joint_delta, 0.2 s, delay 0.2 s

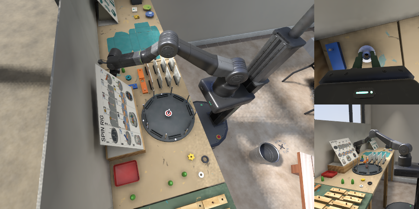R joints 23 76 33 5 54 -13, 773 -361 24, 30 -6 -95, -21 -98 -1, 23. Torso joints 522. Base. Camera 692 405 917, -17 -45 -88, -95 31 2

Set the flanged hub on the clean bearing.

R500481505499515501488 B500500500
